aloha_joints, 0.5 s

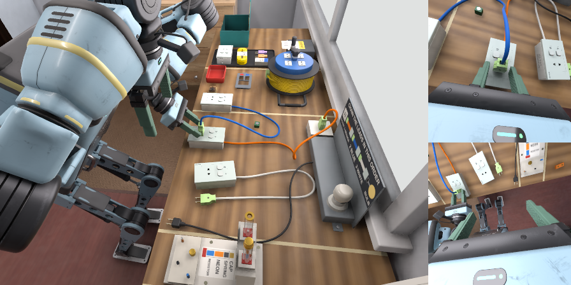R joints 164 41 -82 106 -50 112 -105, 390 -187 315, 0 0 -100, 0 -100 0, 110. L joints 148 9 -107 138 -119 94 -48, 408 29 63, 70 0 -72, 1 -100 0, 42. Torso joints 264. Base. Camera 566 -569 634, -12 68 -72, 99 13 -5
[2.584, 0.151, -1.864, 2.415, -2.077, 1.636, -0.829, 0.38, 2.870, 0.724, -1.428, 1.855, -0.875, 1.948, -1.833, 1.00, 0.264, 0.000, 0.000, 0.000]

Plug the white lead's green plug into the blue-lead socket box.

[2.614, 0.283, -1.659, 2.315, -1.663, 1.515, -1.096, 0.52, 2.870, 0.723, -1.427, 1.854, -0.875, 1.948, -1.834, 1.00, 0.264, 0.000, 0.000, 0.000]
